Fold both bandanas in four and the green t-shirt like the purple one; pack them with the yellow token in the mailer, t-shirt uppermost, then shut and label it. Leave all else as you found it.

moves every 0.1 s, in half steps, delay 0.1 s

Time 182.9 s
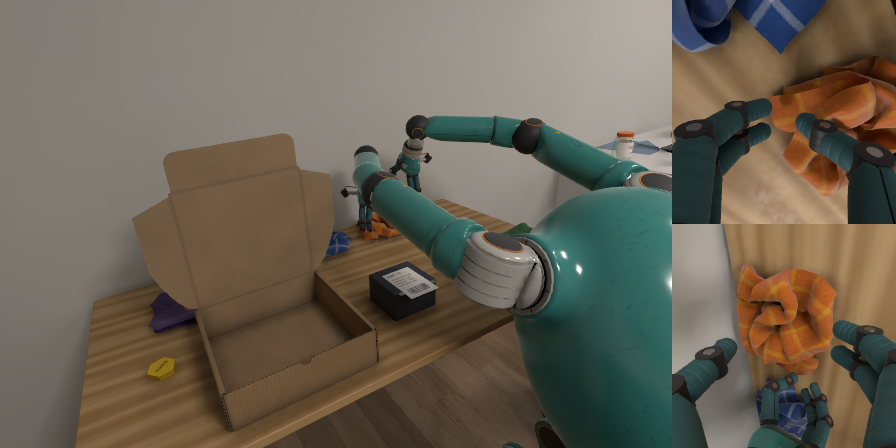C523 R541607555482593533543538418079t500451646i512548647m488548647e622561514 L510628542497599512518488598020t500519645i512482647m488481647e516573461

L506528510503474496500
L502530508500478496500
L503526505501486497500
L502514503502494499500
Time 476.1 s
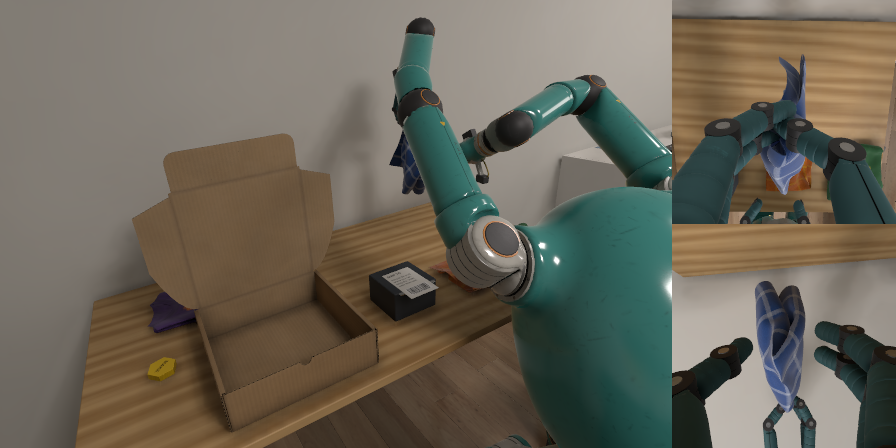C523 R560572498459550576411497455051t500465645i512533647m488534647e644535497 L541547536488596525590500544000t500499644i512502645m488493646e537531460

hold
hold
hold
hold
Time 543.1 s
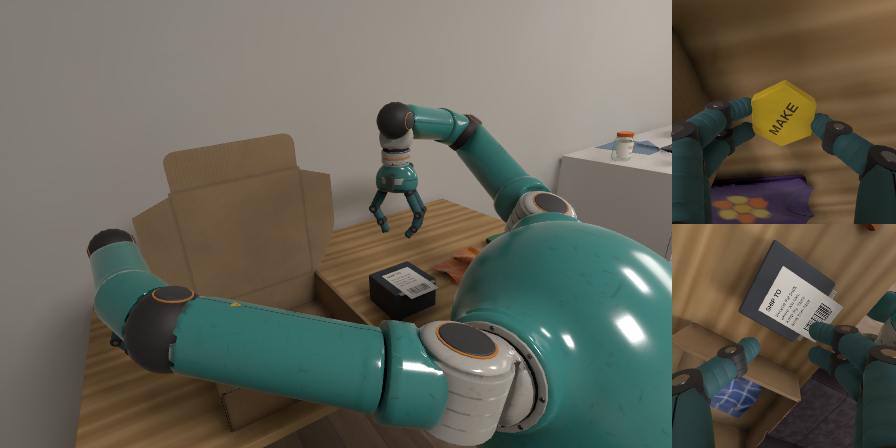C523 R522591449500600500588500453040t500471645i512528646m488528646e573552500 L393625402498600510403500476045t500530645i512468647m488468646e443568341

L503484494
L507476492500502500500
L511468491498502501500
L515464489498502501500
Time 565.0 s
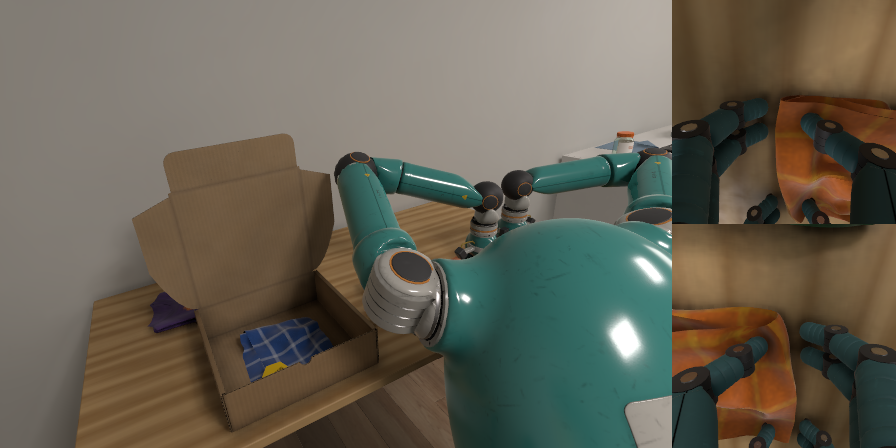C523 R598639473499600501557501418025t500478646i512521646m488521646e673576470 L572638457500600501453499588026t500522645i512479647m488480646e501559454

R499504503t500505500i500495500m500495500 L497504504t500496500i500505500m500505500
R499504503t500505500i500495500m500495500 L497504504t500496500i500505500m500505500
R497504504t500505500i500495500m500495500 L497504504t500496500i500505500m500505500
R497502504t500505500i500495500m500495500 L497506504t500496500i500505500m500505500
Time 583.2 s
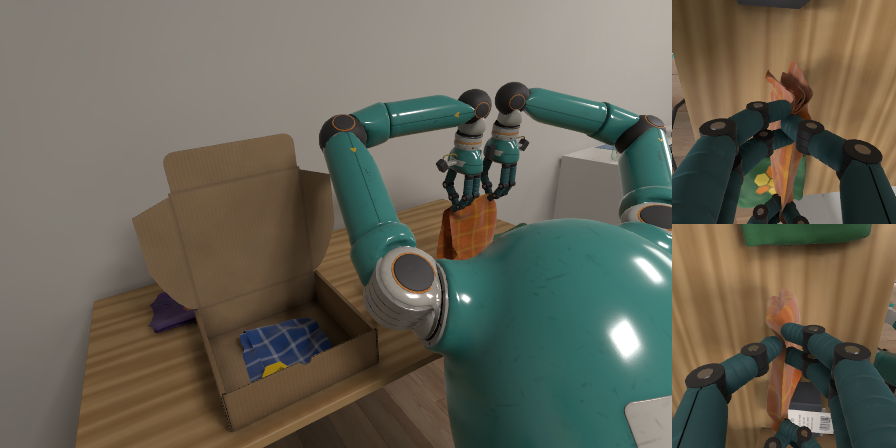C523 R589588486493599513546514412000t500490645i512506648m488505648e662556470 L562588472493599512454486588000t500506642i512498646m488504642e496538441

R488466491501506502500 L488466495503506501500
R485460485501508502500e481470495 L484460493501506502500
R483458482501508502500e482458487 L482460492501506502500
R481460483503508501500e481464490 L479462491501506502500
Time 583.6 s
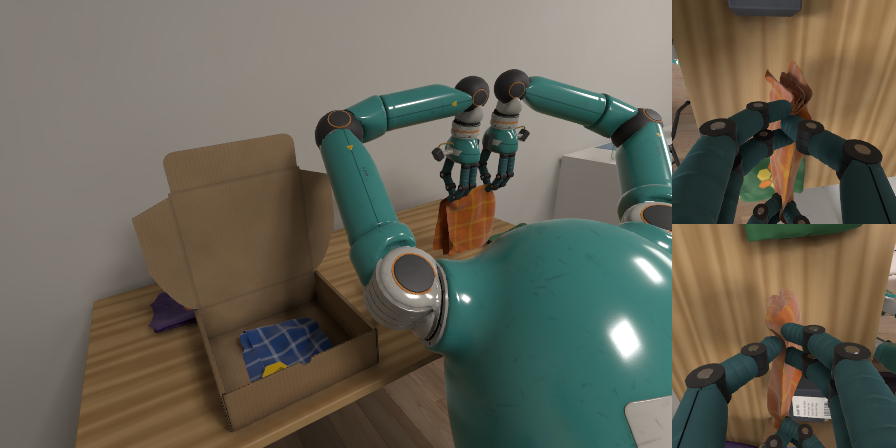C523 R586581483493599514541516410000t500490645i512506648m488505648e659552470 L559580471493599514458485589000t500506642i512498646m488504642e494535439

R479466482503506501500e477474497 L478466489501508502500
R479472482501506502500 L478470489501508502500i500521488
R479476479501508502500 L476474490504508503500
R478482478501510502500 L475478489504508503500
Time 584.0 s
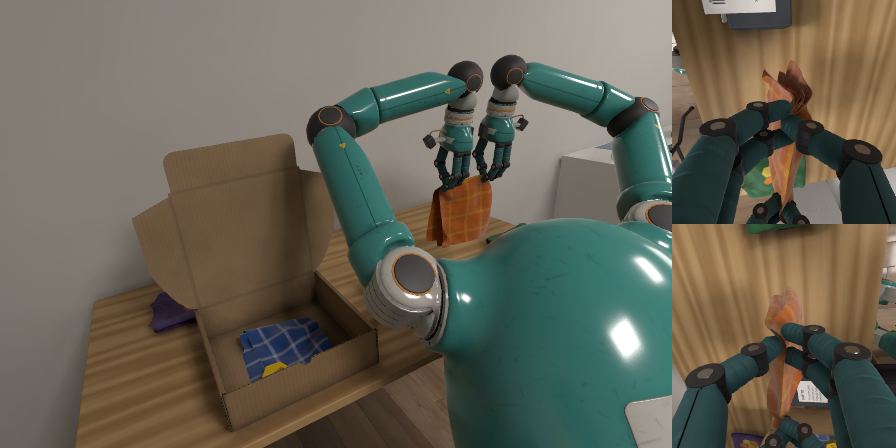C523 R582574479493599515536517408000t500490645i512506648m488505648e655546468 L554573468493599515463483591000t500506642i512498646m488504642e491533436

R476484477501512502500 L473480485501508502500
R475486475501512502500 L472482483501510502500
R474486473501510502500 L471482484501512502500
R473488472501510502500 L470484483501512502500
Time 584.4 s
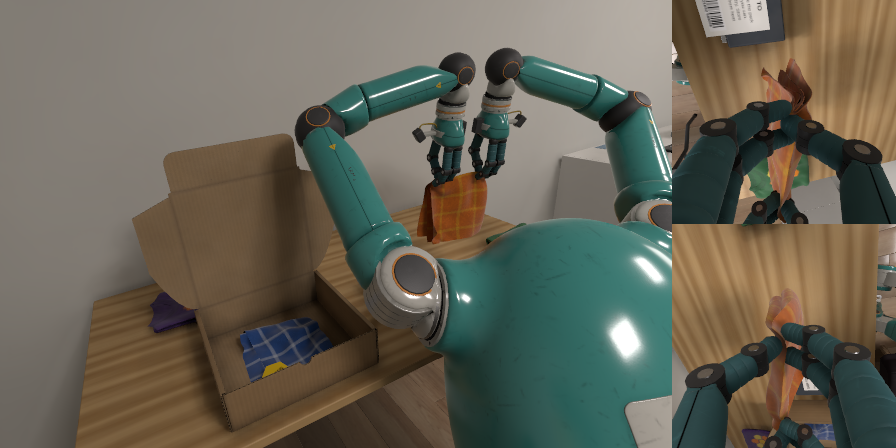C523 R576570474493598517528518406000t500490645i512506648m488505648e650542468 L549569465493598518470481594000t500506642i512498646m488504642e486532432

R469488469501512502500 L466486480501512502500
R468490467501512502500e470476491 L463488479499512503500
R468492467501512502500e471476489 L461490478499512503500
R468494467501512502500 L463492479502512503500
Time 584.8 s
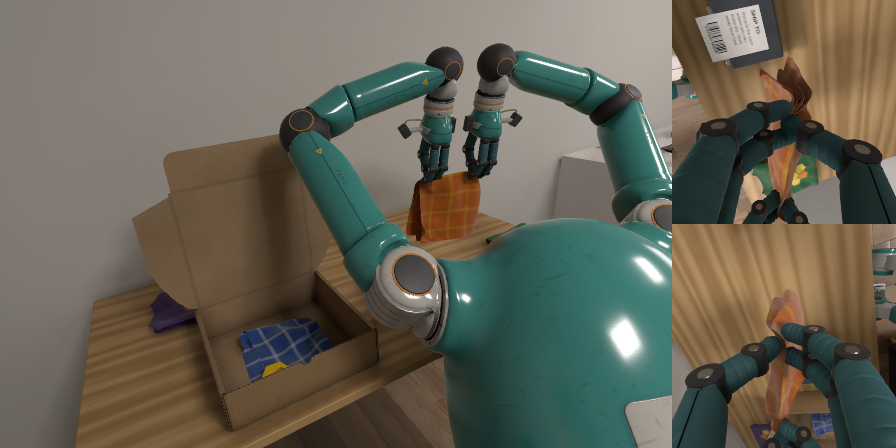C523 R570568468493598519520520404000t500490645i512506648m488505648e643538467 L541566461493598518479481596000t500506642i512498646m488504642e479532429

R472496470501510502500 L469494481501510502500
R477498476501506502500 L472496483501508502500
R484500484501504502500 L480500488
R490500490 L489500492500502500500
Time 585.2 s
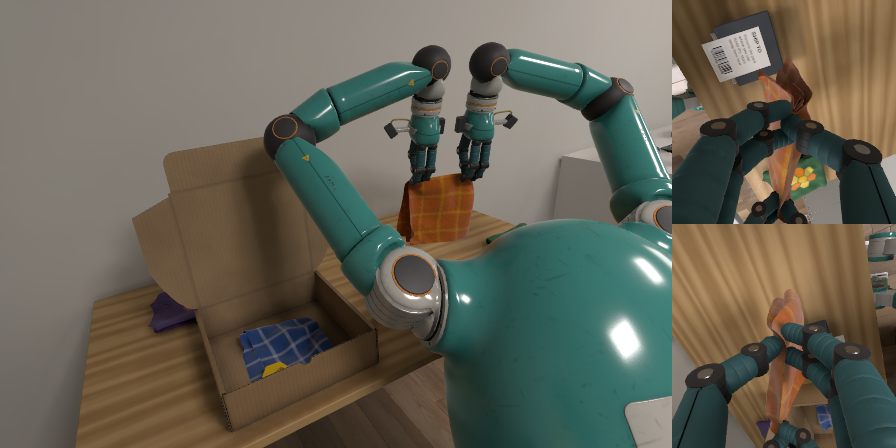C523 R564567462494598520514520403000t500490645i512506648m488505648e637534465 L534565457493598520486479597000t500506642i512498646m488504642e472533425

R497498495498502501500
hold
R500500500
hold
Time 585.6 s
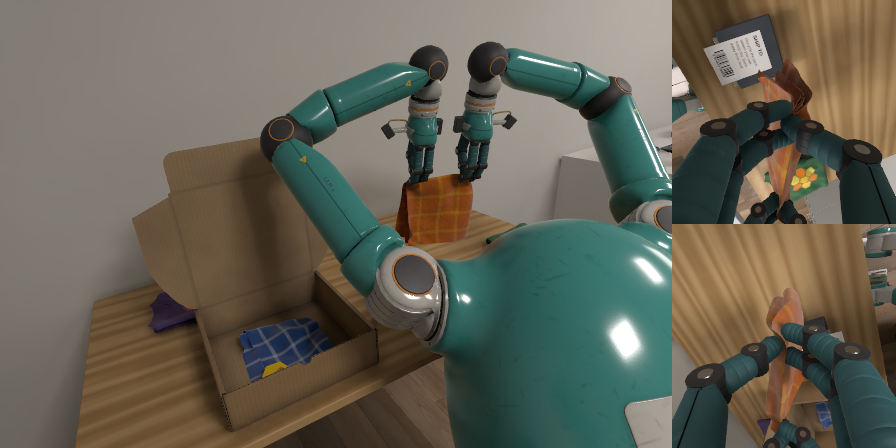C523 R563567461493598519513520403000t500490645i512506648m488505648e636534465 L534565456494598520486479597000t500506642i512498646m488504642e471534424

hold
hold
hold
hold
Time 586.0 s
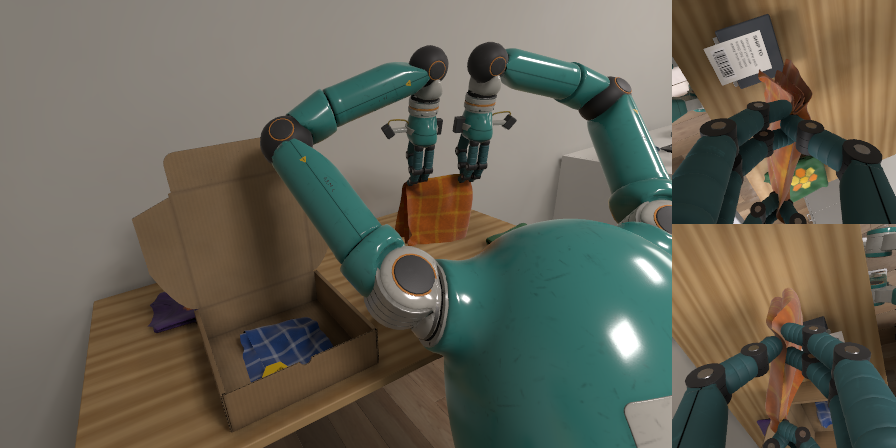C523 R563567461493598519513520403000t500490645i512506648m488505648e636534465 L534565456494598520486479597000t500506642i512498646m488504642e471534424

B500500502
B500500510
B500500522
R500500500 B500500534
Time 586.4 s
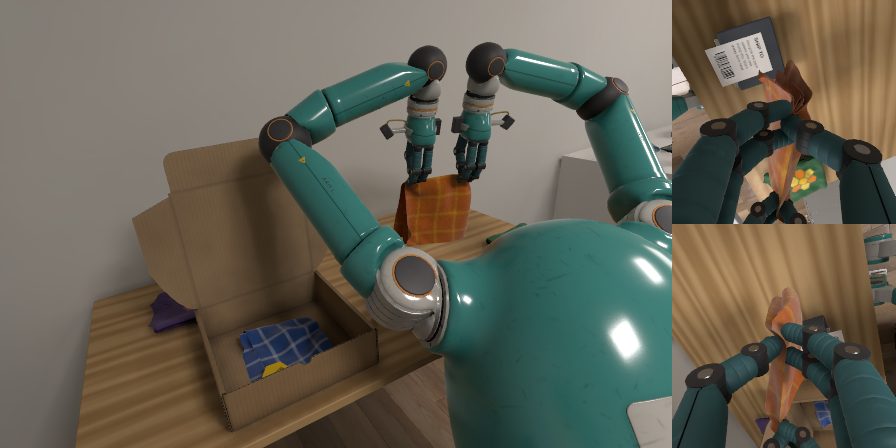C523 R561567461493598519515520403000t500490645i512506648m488505648e635534466 L532565456493598520484479597000t500506642i512498646m488504642e470534423

R500500500502500499500 B500499545
B499499555
B499499564
B499500570
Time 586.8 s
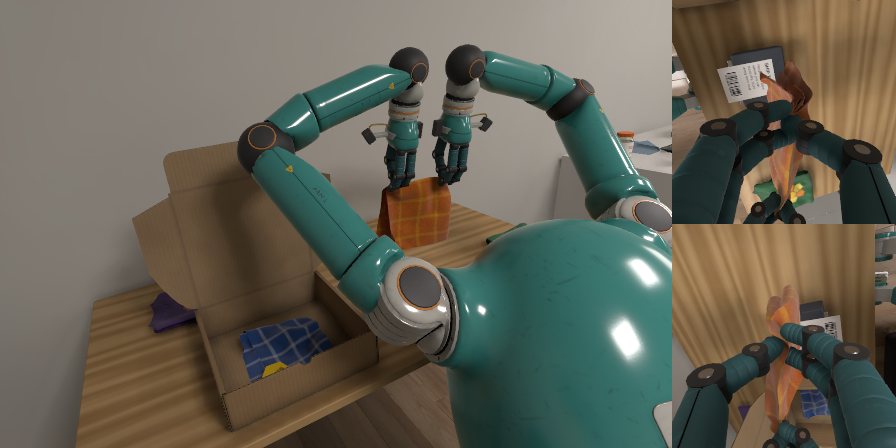C523 R548567458491598518528520406000t500491645i512505648m488505647e622534472 L520565448491598519471479593000t500506642i512498646m488504642e464534409

B500500575
B500499578
B500499578
B499499577
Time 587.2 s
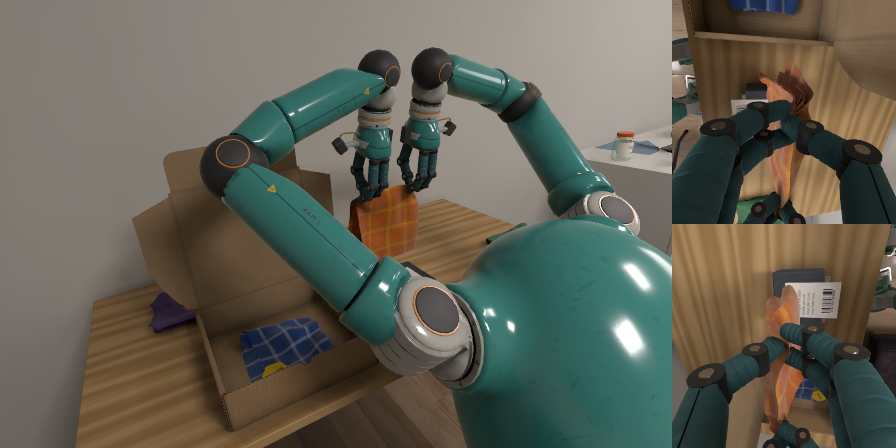C523 R529567449487598516549520415000t500491645i512505647m488505647e597533480 L503565434487598516451479584000t500506642i512498646m488504642e458534383

B499499573
B499499567
L500500500498500501500 B500500560
B500500552
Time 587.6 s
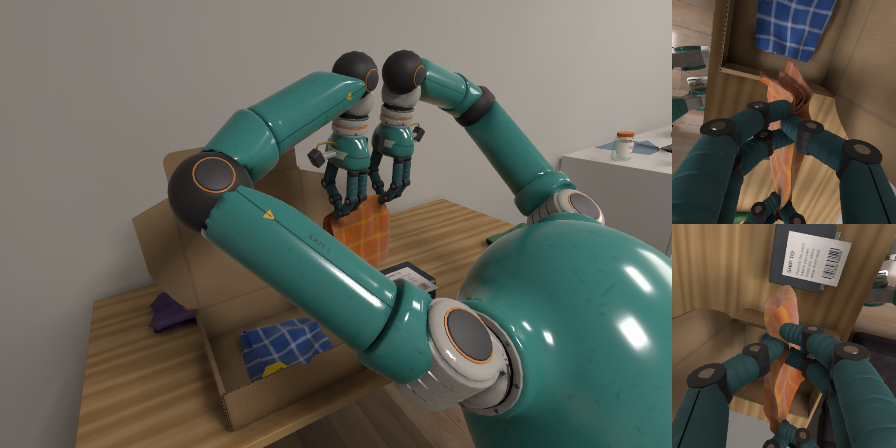C523 R513567437484598513566520427000t500491645i512505647m488505647e573533482 L491565416483598513434479572000t500506642i512498646m488504642e458534357

B500500542
B500499530
B500499517
hold
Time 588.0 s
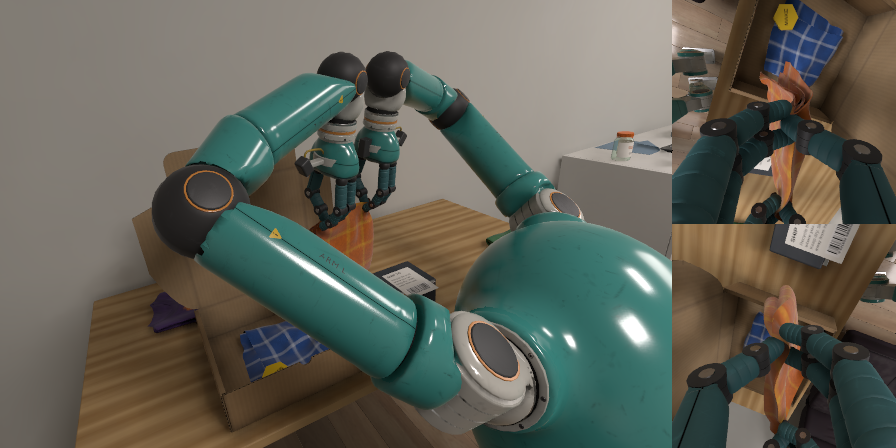C523 R505567429482598511573520435000t500491645i512504647m488505647e558533480 L486565406482598511426479564000t500506642i512498646m488504642e460534342

hold
hold
hold
hold
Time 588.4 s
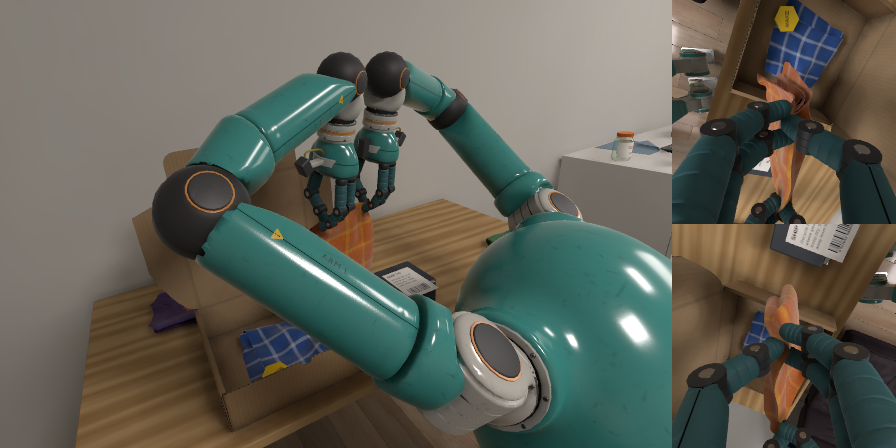C523 R505567429482598511574521436000t500491645i512504647m488505647e557533480 L486565406482598510426479564000t500506642i512498646m488504642e460534341

hold
hold
hold
hold
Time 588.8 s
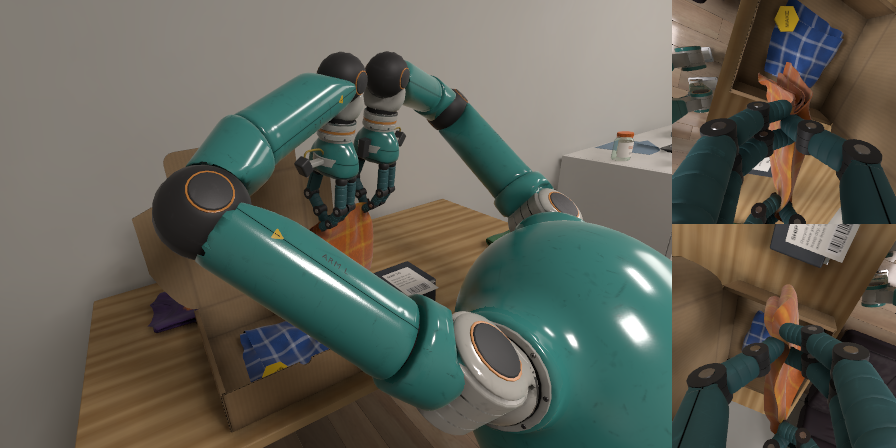C523 R505567429482598511574520436000t500491645i512504647m488505647e557534480 L486565406482598510426479564000t500506642i512498646m488504642e460534341

hold
hold
hold
hold
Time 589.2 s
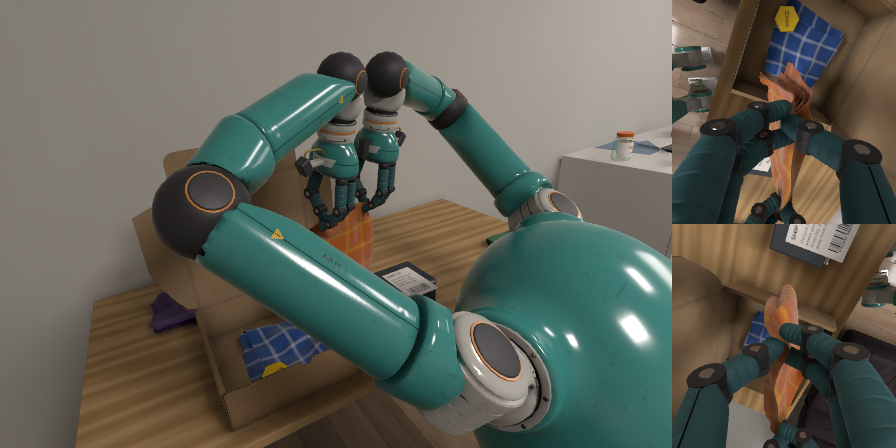C523 R505567429482598511574520436000t500491645i512504647m488505647e557534480 L486565406482598510426479564000t500506642i512498646m488504642e460534341

hold
hold
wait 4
R497500499 L497500499
R496500500 L496500500
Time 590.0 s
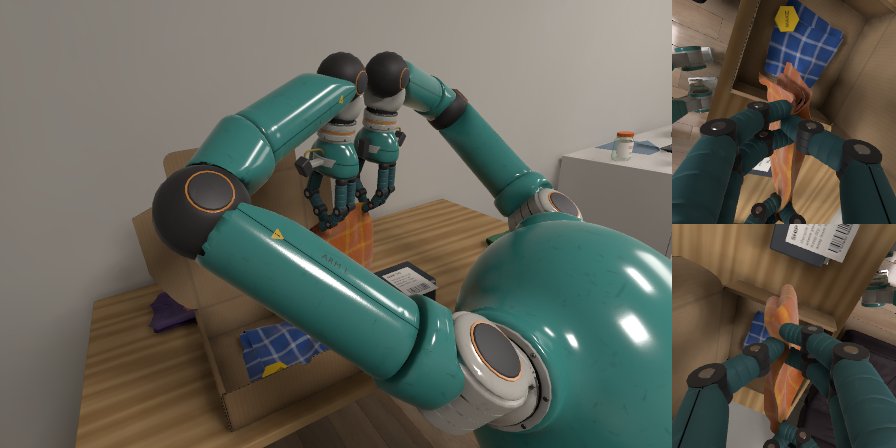C523 R505567429482598511574521436000t500491645i512504647m488505647e557534480 L486565406482598510426479564000t500506642i512498646m488504642e460534341

R493500499500502500500 L491500500500502500500
R491500500 L489500501
R488500500500502500500 L488500500500502500500
R486500499500504500500 L487500501500502500500
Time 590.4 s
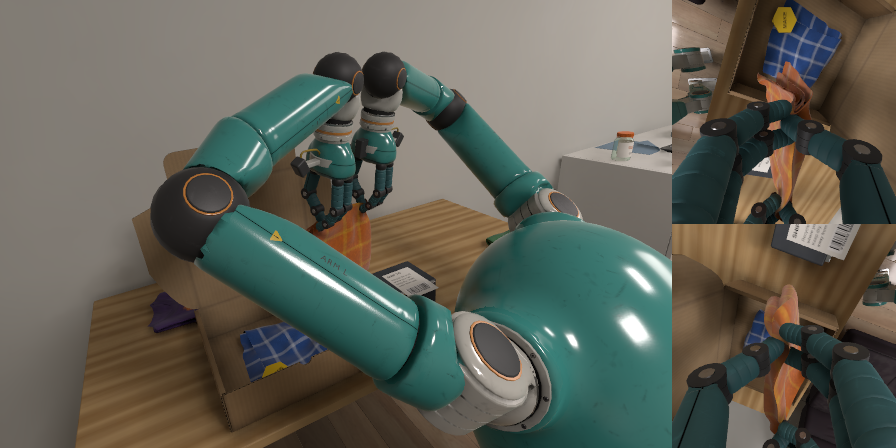C523 R504567429482598511573521435000t500491645i512504647m488505647e556534479 L484565406482598511427479565000t500506642i512498646m488504642e460534340

R486500499500504500500 L483500503500504500500
R483500498500504500500 L479502503500504500500
R481502499502504499500 L478502501502504499500
R477502499502506499500 L476500502502504499500
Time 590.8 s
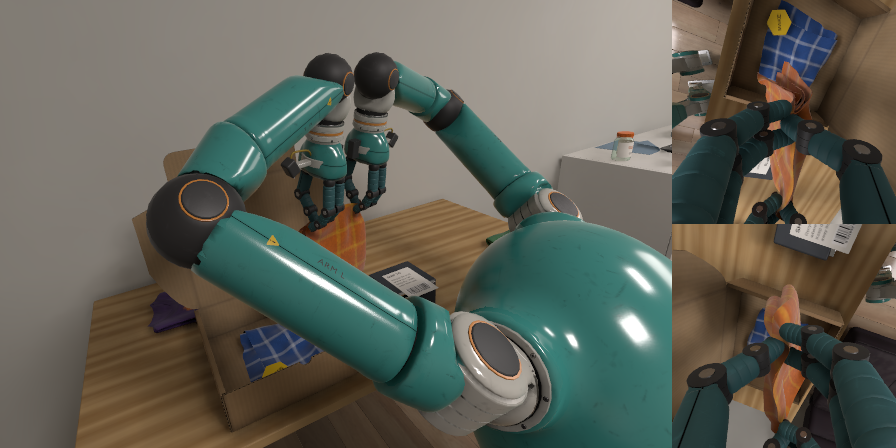C523 R501567429483598511571520433000t500492644i512504647m488505647e554534478 L481565407482598511428480567000t500506642i512498646m488504642e459536339

R475502500500506500500 L474500503500504500500
R475502500500506500500 L472502504500506500500
R473502501501506502500 L471502505500506500500
R472502499503506501500 L469502506502506499500
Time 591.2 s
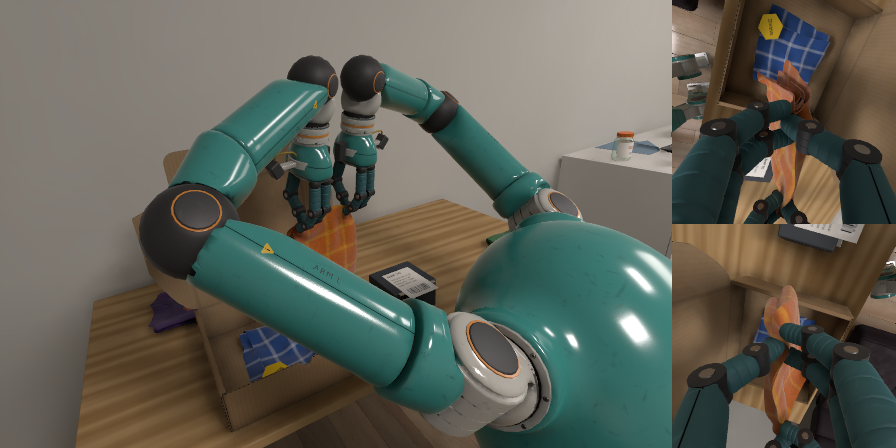C523 R495568429484598512569520430000t500492644i512504647m488504647e550534475 L475566407483598512431480569000t500506642i512498646m488504642e457538338

R470504500502508499500 L467504507502508499500
R469504501500508500500 L467504507500508500500
R470504503500508500500 L467504507500508500500
R471506502500508500500e487498484 L468504509500506500500
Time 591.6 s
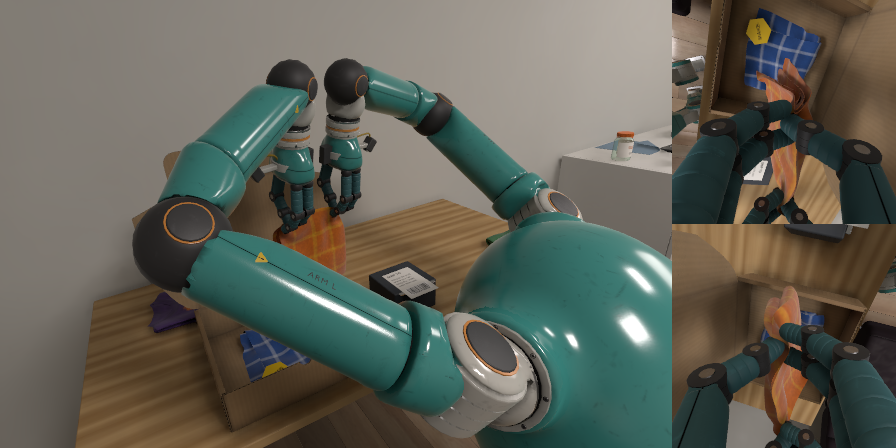C523 R489568429485598514565521427000t500492644i512505647m488504647e546535472 L468566409485598514434480573000t500506642i512498646m488504642e455541337

R471506502500508500500 L468504509502506499500
R472506504501508502500 L468506509502508499500
R472506507503508501500 L468506509500508500500
R472508507502508499500 L470504512500508500500
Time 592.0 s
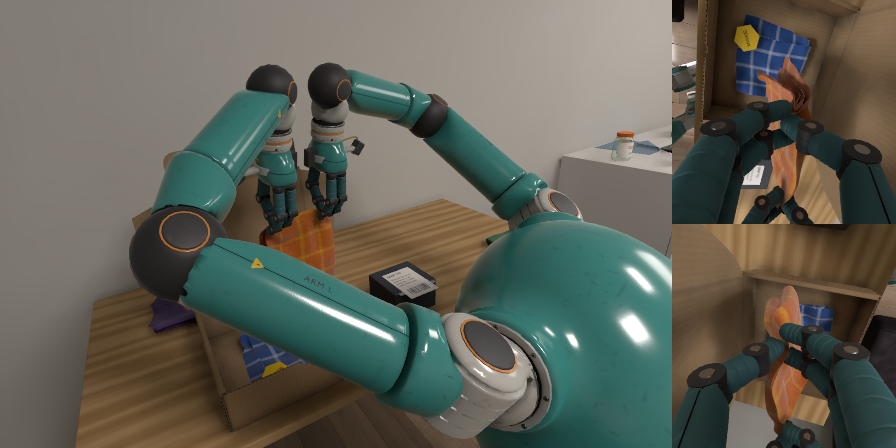C523 R483570430486598515560521423000t500492644i512505647m488504647e543535469 L461567410486598515438480576000t500506642i512498646m488504642e454543337

R472508507500506500500 L470506512501506502500
R470512508500506500500 L470508512503506501500
R471514509500508500500 L469510515502508499500
R469516510500508500500 L468512516500508500500
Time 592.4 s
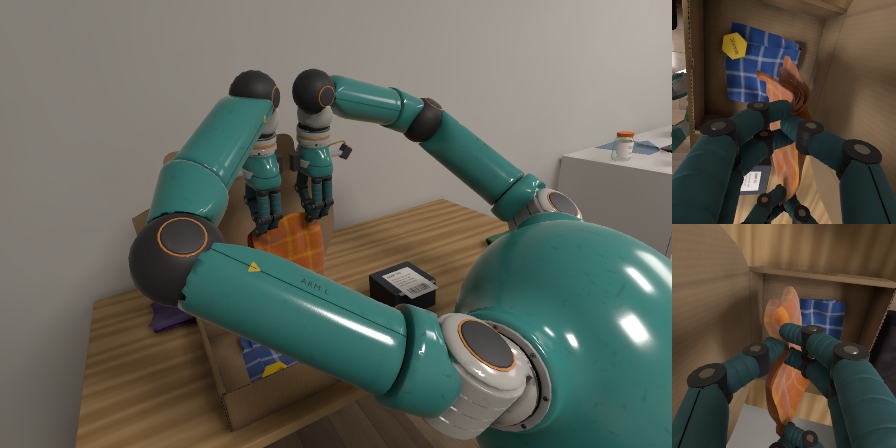C523 R477572431487598517556521420000t500492644i512505647m488504647e539536467 L455569413487598516442479579000t500506642i512498646m488504642e453545338

R470518512500508500500 L467514518500506500500e498506508
R472520511500508500500 L467516518500506500500
R474522510501508502500 L467516518500508500500
R477524508501506502500 L471520518500508500500
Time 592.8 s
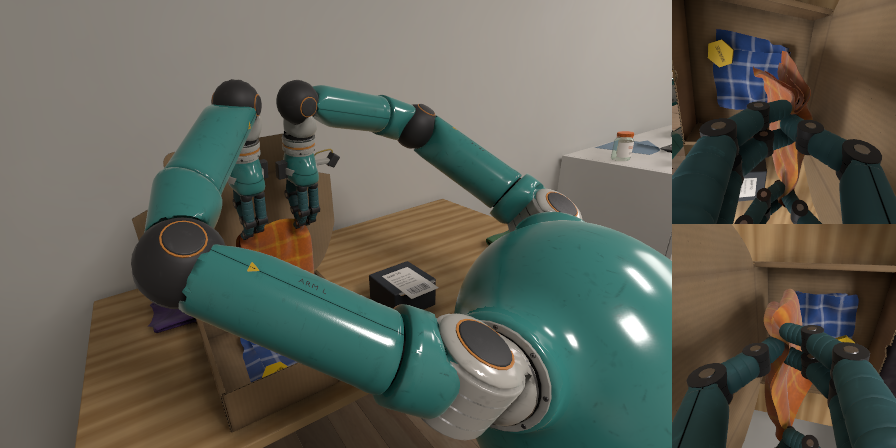C523 R470575434489598517551520417000t500492644i512505647m488504647e536539465 L448572417488598517446480582000t500506642i512498646m488504642e452547340

R482524508500506500500e493506495 L473522517502506499500
R488522507500506500500 L477522515503506501500
R493522504500506500500 L482522512501506502500
R497528502 L487522510500508500500
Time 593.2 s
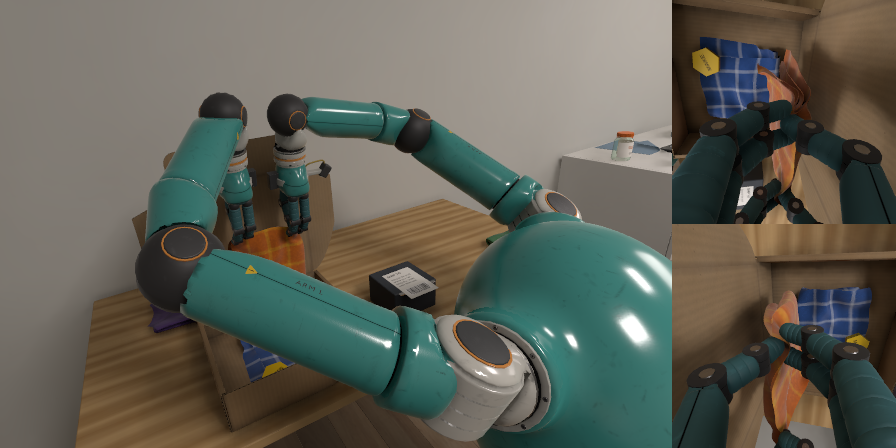C523 R466581436490598518547521414000t500492644i512505647m488504647e534541464 L442576420490598518450479584000t500506642i512498646m488504642e451550343

R499530503 L490524508
R499532503499500498500 L495528503500504500500
R499532503 L498532501
R500532500497500499500 L498534501499500498500
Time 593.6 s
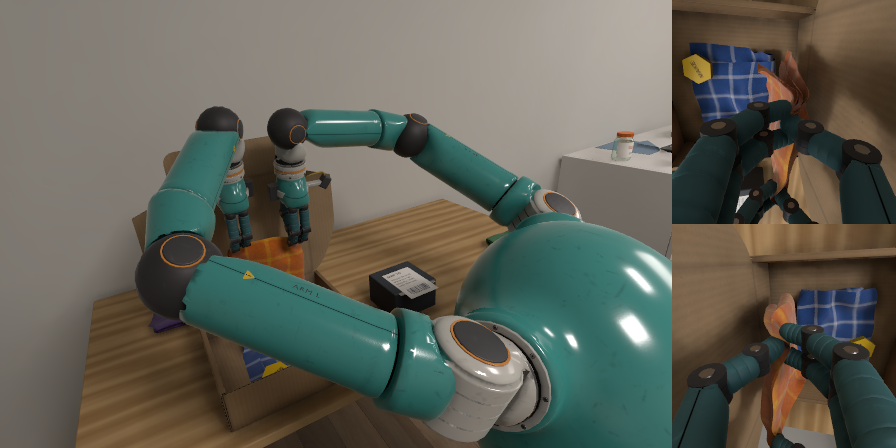C523 R466587436490598518546520414000t500492644i512505647m488504647e533544466 L440581422490598518454480586000t500506642i512498646m488504642e449553343

R500532500 L498536501
R502530499496500497500 L500536500497500499500
R503530494496500497500 L502536499497500499500
R506530490496502497500e498508505 L504532495496500497500
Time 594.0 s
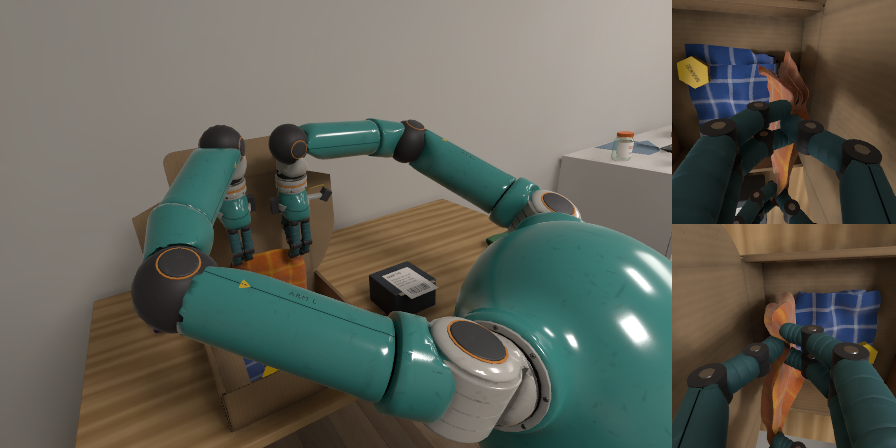C523 R466594436491598516546518413000t500492644i512505647m488504647e532548468 L439589422491598517454481587000t500506642i512498646m488504642e448556342

R508530489496502497500 L506532490496500497500
R507528487495500498500 L506532485496500497500
R507528487495500498500 L507532484496500497500
R507526487496500497500 L507530484496500497500
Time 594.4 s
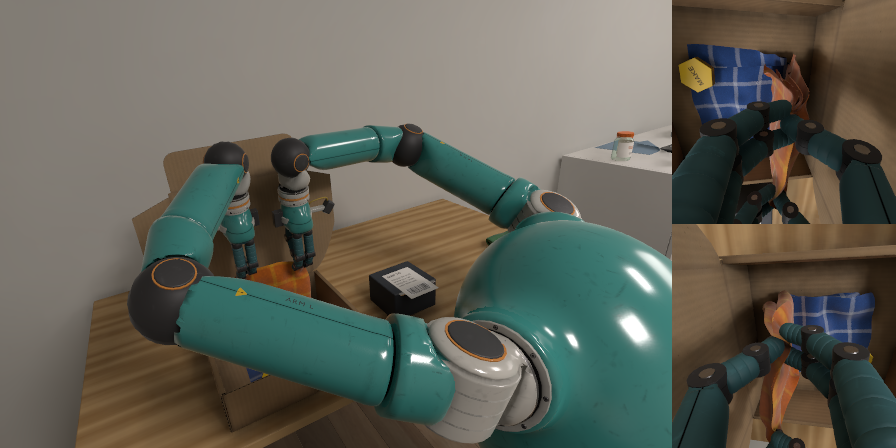C523 R467600434493599513546515413000t500492644i512505647m488504647e531550469 L441596420493599514454484587000t500506642i512498646m488504642e447559340

R508526486 L509528483496500497500
R509526483497500499500 L509528483496500497500e498502485
R509526483496500497500t500525485 L508528482496500497500
R509524483496500497500 L510526481497500499500
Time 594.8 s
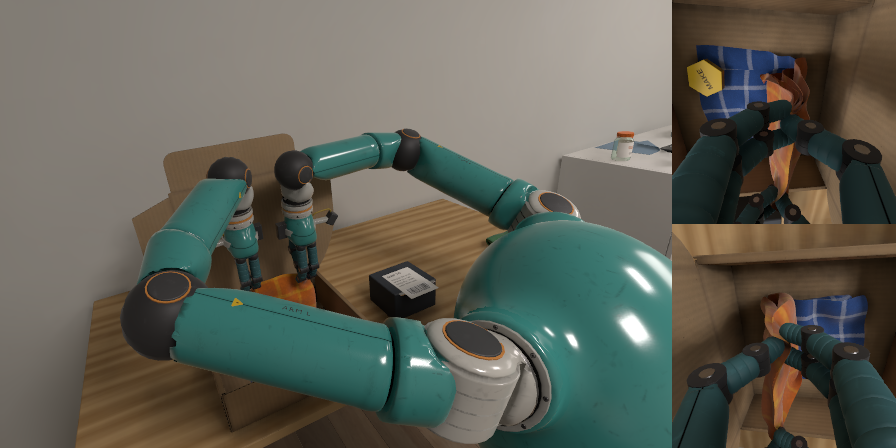C523 R469606430494599511546513412000t500492644i512505647m488504647e531553470 L442603417494599511453487588000t500506642i512498646m488504642e446561337

R509524483 L512526480497500499500
R509524483497500499500 L512524480496500497500
R511524483496500497500 L512526480496500497500
R508524482e497506499 L509526479496500497500
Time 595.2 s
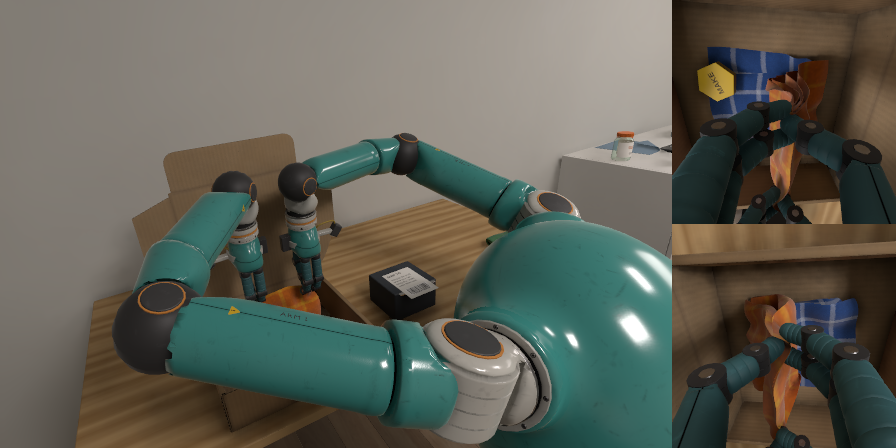C523 R471611427495599509547510412000t500492644i512505647m488504647e530555471 L445608412495599509453490588000t500506642i512498646m488504642e445562334

R508526482497500499500e496504497 L509526479
R511524483497500499500 L512526480497500499500
R511524483496500497500 L512526480495500498500
R509524483496500497500 L510526481
